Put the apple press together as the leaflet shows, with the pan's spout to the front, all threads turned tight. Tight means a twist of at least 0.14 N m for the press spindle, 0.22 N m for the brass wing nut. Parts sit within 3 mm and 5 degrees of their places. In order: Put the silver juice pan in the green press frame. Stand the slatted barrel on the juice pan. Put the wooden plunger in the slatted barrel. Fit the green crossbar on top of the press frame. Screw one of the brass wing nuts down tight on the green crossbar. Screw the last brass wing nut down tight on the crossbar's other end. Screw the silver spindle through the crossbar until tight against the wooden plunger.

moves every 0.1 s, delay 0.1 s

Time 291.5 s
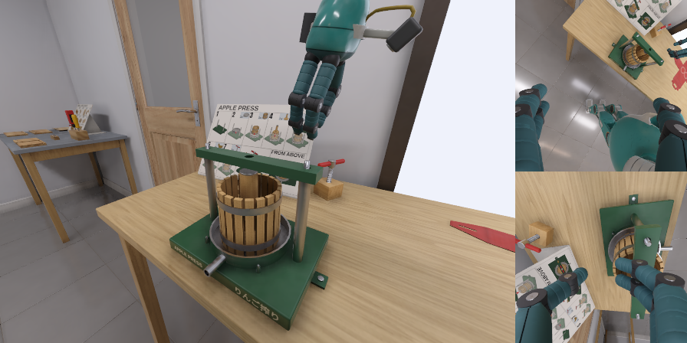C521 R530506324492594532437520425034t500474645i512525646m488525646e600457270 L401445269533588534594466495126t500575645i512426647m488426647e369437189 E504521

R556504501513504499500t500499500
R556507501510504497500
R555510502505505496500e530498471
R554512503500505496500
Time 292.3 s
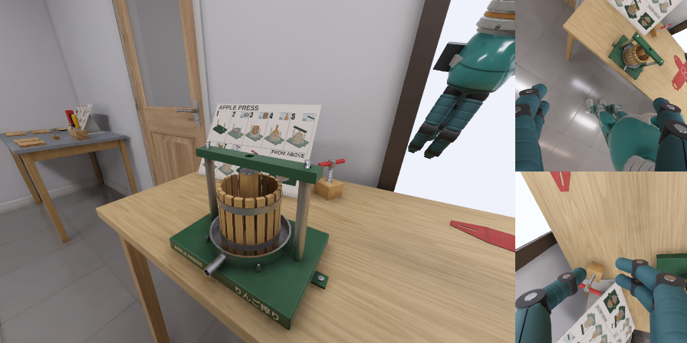C521 R576514326505593537431530434035t500473645i512526646m488526646e623458250 L401445269533588534594466495126t500575645i512426647m488426647e369437189 E504521

R553518504484504501500
R553519504483504502500
R550519504483504503500
R546518504486503504500
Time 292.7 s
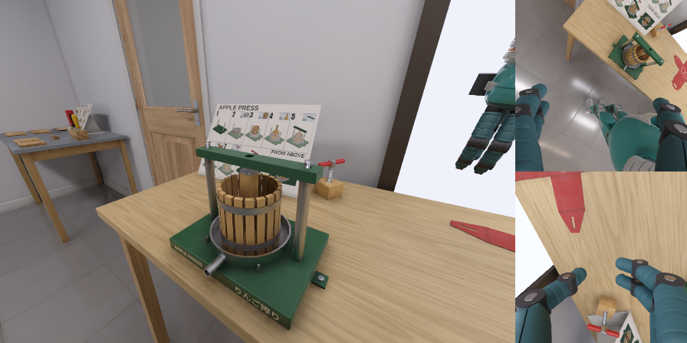C521 R602524327503599510426509433035t500473645i512526646m488526646e623462250 L401445269533588534594466495126t500575645i512426647m488426647e369437189 E504521

R536515503491502503500
R525510501495502501500e495503507
R512505501497501500500
R504501501
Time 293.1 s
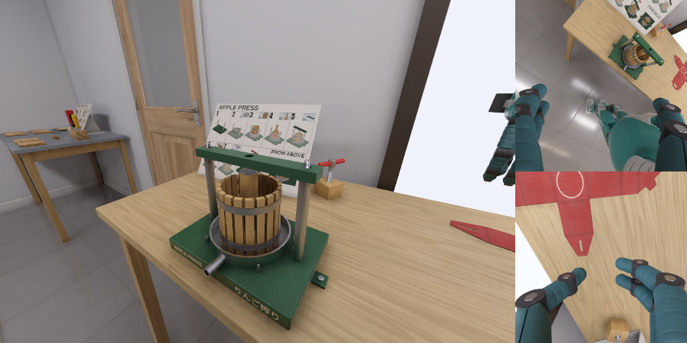C521 R614528328499600500424499435035t500473645i512526646m488526646e620465254 L401445269533588534594467495126t500575645i512426647m488426647e369437189 E504521

hold
hold
hold
B499497497
B498493491
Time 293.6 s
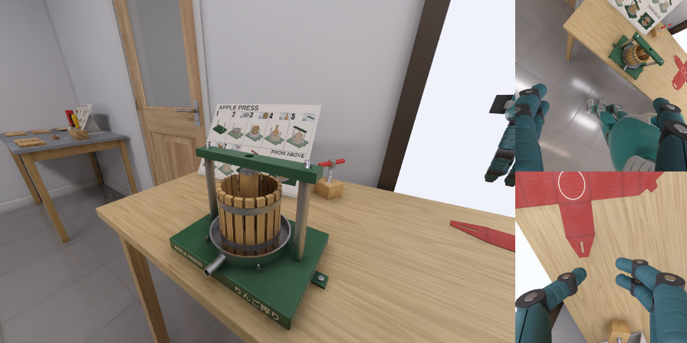C521 R614528328500600500424500435035t500473645i512526646m488526646e620465254 L401445269533588534594466495126t500575645i512426647m488426647e369437189 E504521

B496488484
B495483477
B493478472
B492474467
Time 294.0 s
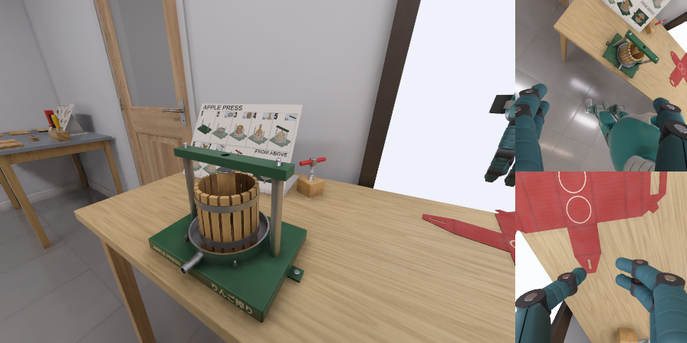C521 R614528328500600500424500435035t500473645i512526646m488526646e619465255 L401445269533588534594466495126t500575645i512426647m488426647e368437188 E504521

B491472462
B490469458
B489466456
B488465455
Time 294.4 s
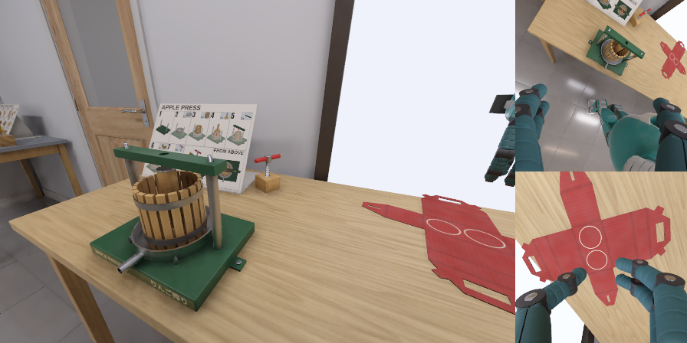C521 R614528328500600500424500435035t500473645i512526646m488526646e618465256 L401445269533588534594466495126t500575645i512426647m488426647e367437188 E504521

B488465453
B488465453
B488465453
B489466455
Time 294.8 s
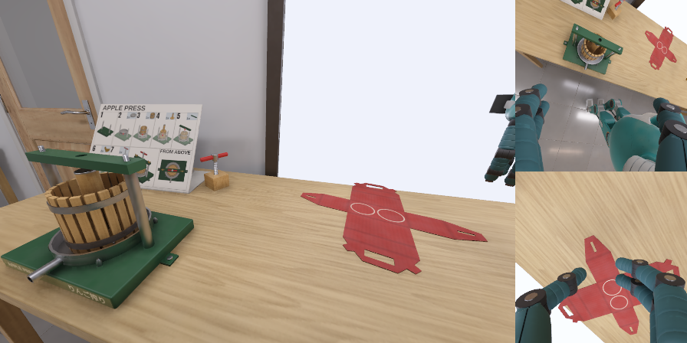C521 R614528328500600500424500435035t500473645i512526646m488526646e618465256 L401445269533588534594466495126t500575645i512426647m488426647e367437188 E504521

B490468458
B491472462
B492475467
B493478472
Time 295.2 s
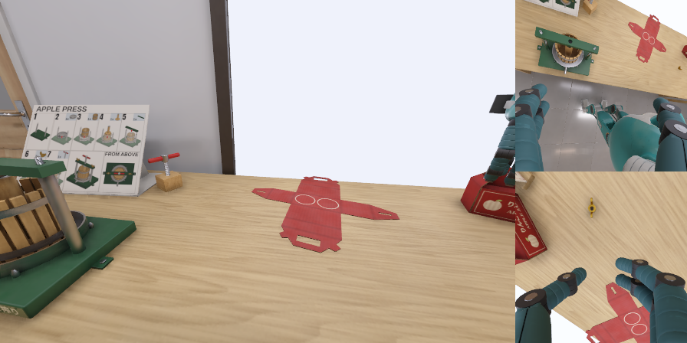C521 R614528328500600500424500435035t500473645i512526646m488526646e620465254 L401445269533588534594467495126t500575645i512426647m488426647e369437189 E504521

B494483477
B496487482
B498492489
hold
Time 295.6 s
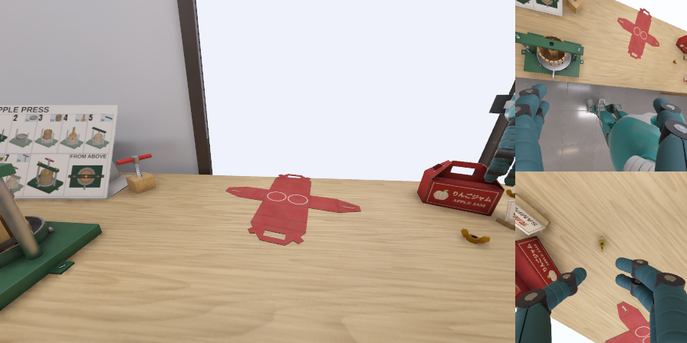C521 R614528328500600500424500435035t500473645i512526646m488526646e620465254 L401445269533588534594467495126t500575645i512426647m488426647e369437189 E504521

hold
hold
hold
hold
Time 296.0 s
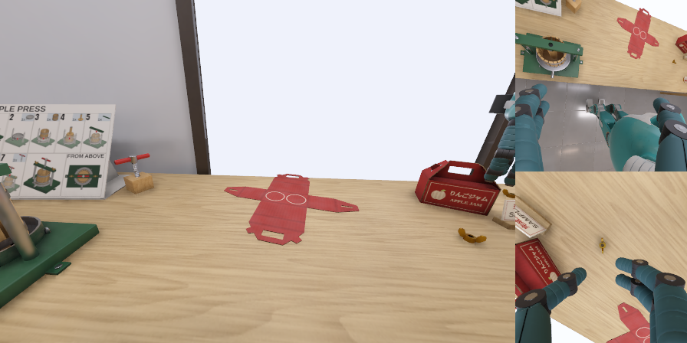C521 R614528328500600500424500435035t500473645i512526646m488526646e621465254 L401445269533588534594466495126t500575645i512426647m488426647e369437189 E504521

R502512500
R502526500
R503541500
R505547501
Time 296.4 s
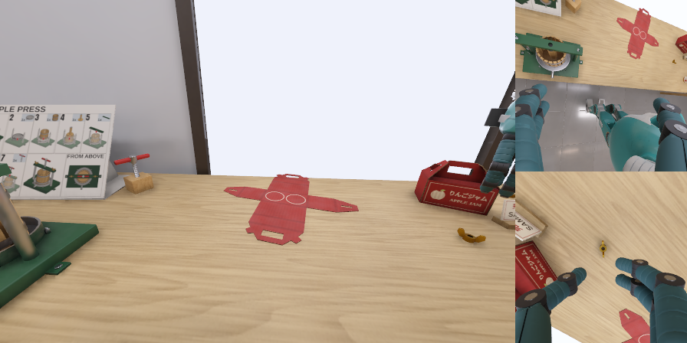C521 R614536328500600499424500435035t500473645i512526646m488526646e620468254 L401445269533588534594466495126t500575645i512426647m488426647e369437189 E504521

R504541501
R503528500
R501514500
R500505500
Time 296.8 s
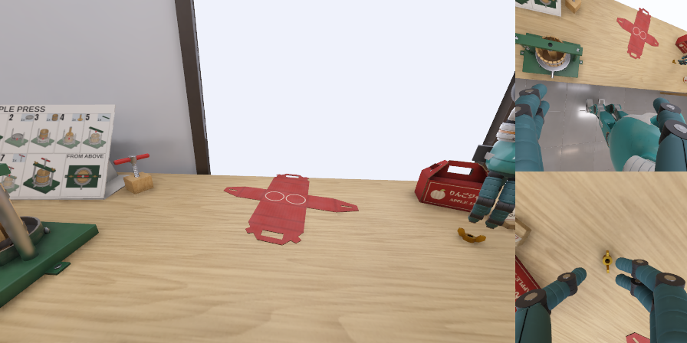C521 R616552328500600499424499435035t500473645i512526646m488526646e619476255 L401445269533588534594466495126t500575645i512426647m488426647e369437189 E504521

hold
hold
R497507498t500504500i500496500m500495500
R494515497
R494521498t500501500i500500501m500500501
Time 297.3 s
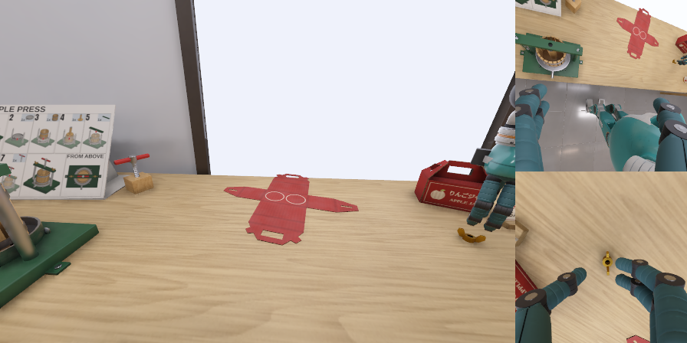C521 R615554327500600500424500435032t500475645i512524646m488523646e619478255 L401445269533588534594466495126t500575645i512426647m488426647e369437189 E504521

R496522499t500505499i500496499m500497499e497508502
R498517499500501500500t500502500i500498500m500499500e497505502
R499510500t500504499i500496499m500496499
R500505500t500499500i500501500m500501500
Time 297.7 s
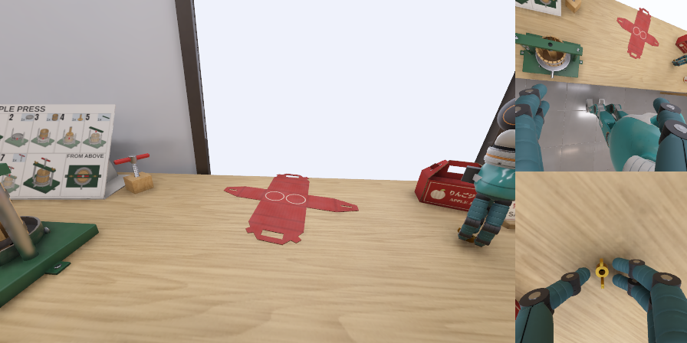C521 R613562327500600499424500435025t500479645i512521646m488521646e617481256 L401445269533588534594466495126t500575645i512426647m488426647e369437189 E504521

Ri500500501m500500501
Rt500499501i500501501m500501501
hold
Rt500503500i500497500m500497500
Rt500505500i500496500m500496500
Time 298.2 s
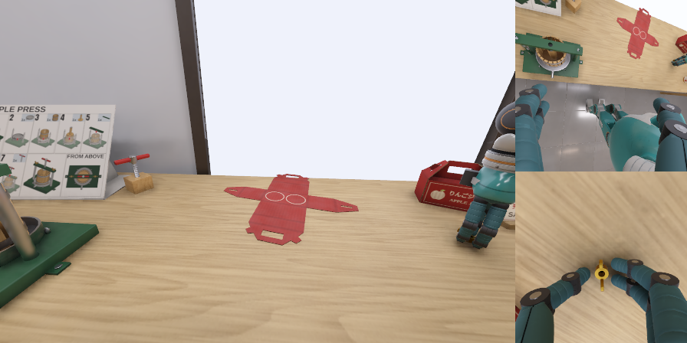C521 R613563327500600500424500436025t500478645i512520646m488520646e617482256 L401445269533588534594466495126t500575645i512426647m488426647e369437189 E504521

Ri500495500m500495500
Rt500504500i500496500m500495500
Rt500504500i500496500m500495500
Rt500504500i500496500m500495500
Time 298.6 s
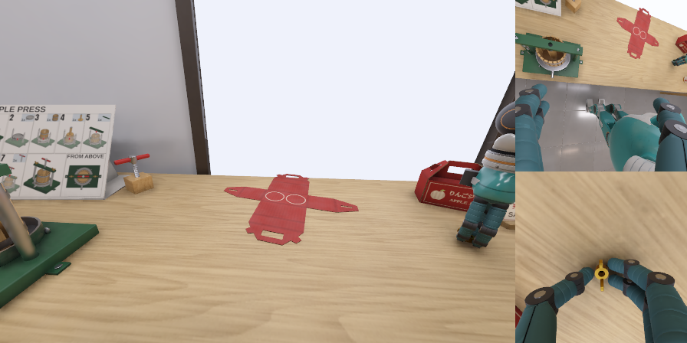C521 R613563327500600500424500436015t500483645i512516646m488515646e617482256 L401445269533588534594466495126t500575645i512426647m488426647e369437189 E504521

Rt500504500i500496500m500495500
Rt500505500i500496500m500495500
Rt500499500i500495500m500500501
Rt500499500i500498500m500501500
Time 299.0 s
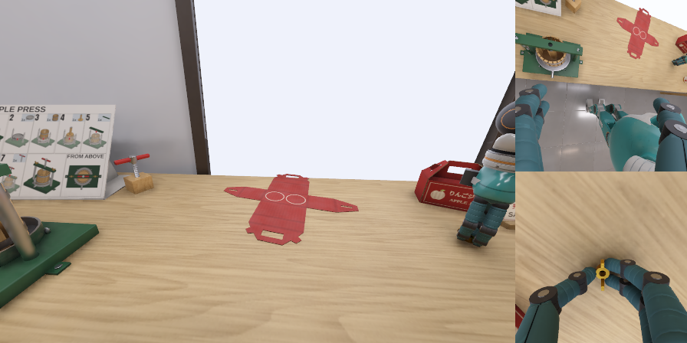C521 R613563327500600500424500436009t500486646i512512647m488512647e617482256 L401445269533588534594466495126t500575645i512426647m488426647e369437189 E504521

Rt500505498i500498499m500496498
Rt500511496i500496497m500493497
R500500500t500514494i500493496m500491496
R499490500t500512495i500492497m500491497
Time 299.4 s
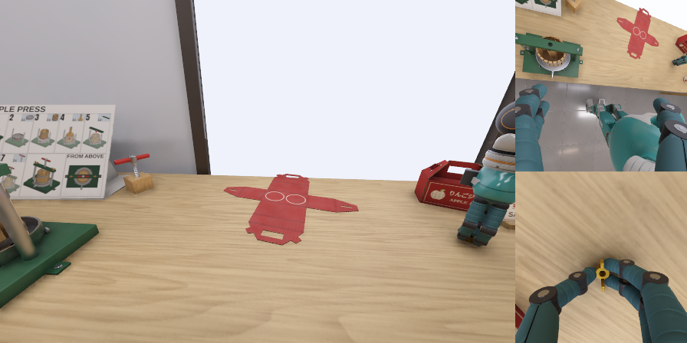C521 R613563327500600500424500436006t500487645i512511646m488511646e617482256 L401445269533588534594466495126t500575645i512426647m488426647e369437189 E504521

R498476500501500500500
R492460500503502499500
R485452500505504498500
R474452501510507497500
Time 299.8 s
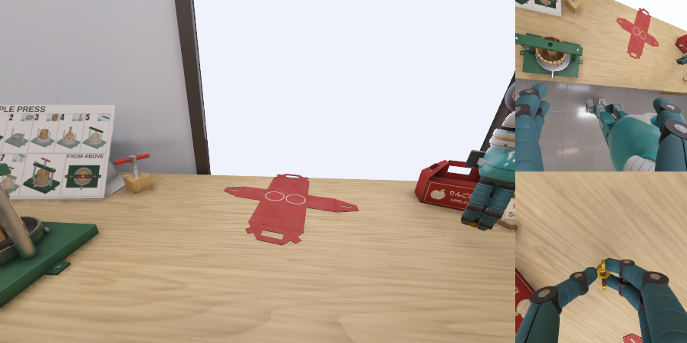C521 R611550327501600503422503437006t500487645i512511646m488511647e620476254 L401445269533588534594466495126t500575645i512426647m488426647e369437189 E504521

R463458501516510497500e512474485
R455465502520511498500
R450471502522512501500
R447475502519513505500
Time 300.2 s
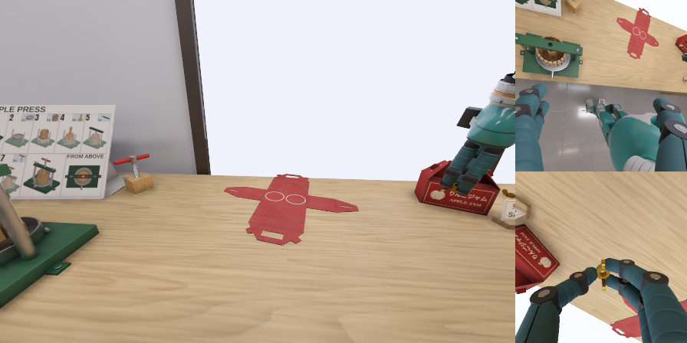C521 R591531329508594532413522455006t500487645i512511646m488511647e625465247 L401445269533588534594466495126t500575645i512426647m488426647e369437189 E504521

R447475503513513508500
R447474504505512510500
R449475505496512511500
R449474507488512510500
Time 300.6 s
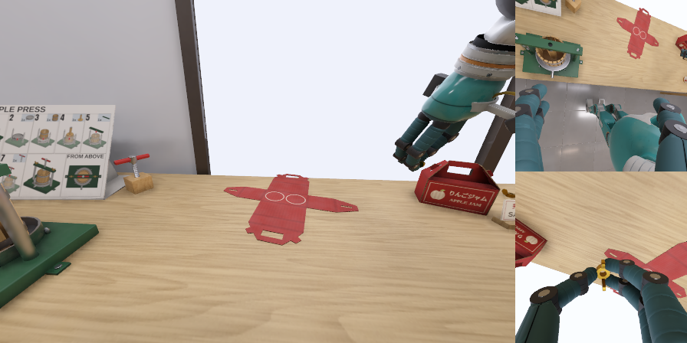C521 R568520331503592539404513475006t500487645i512511646m488511647e619464255 L401445269533588534594467495126t500575645i512426647m488426647e369437189 E504521

R449474507481513508500e455488541
R450475507478513506500
R453477506478512503500
R463482504483509501500
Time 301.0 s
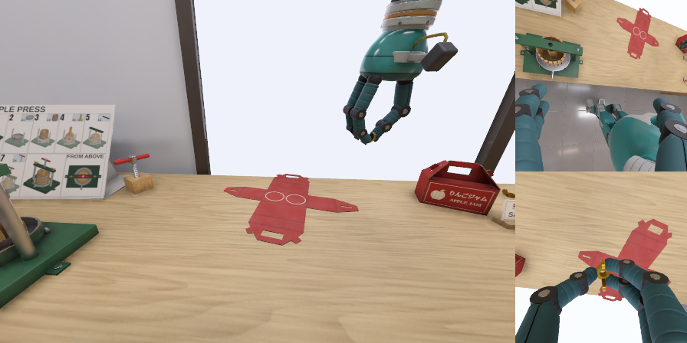C521 R546509333499600509400499492006t500487645i512511646m488511647e597459272 L401445269533588534594467495126t500575645i512426647m488426647e369437189 E504521

R475487503490506499500
R489494501496504499500
R497498500m500490496
hold
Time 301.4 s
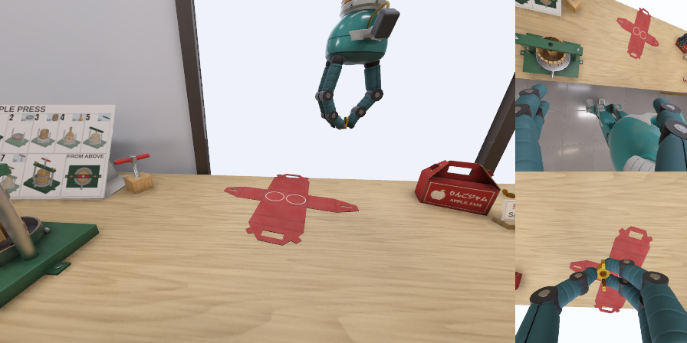C521 R539505333500600500400500499006t500487645i512511646m488511647e587457277 L401445269533588534594467495126t500575645i512426647m488426647e369437189 E504521

hold
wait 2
R500501501
hold
hold
